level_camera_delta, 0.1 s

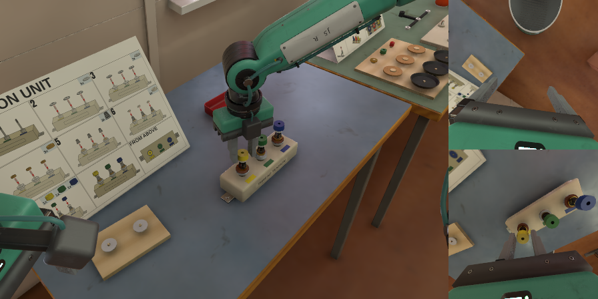R 24 530 542, 0 100 0, 90 0 43, 33. L -187 330 122, 0 100 0, -24 0 -97, 110. Base. Camera 636, -2 69 72, 100 3 0

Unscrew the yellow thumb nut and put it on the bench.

R500499500500555500500 L500500500500500500500 B500500500
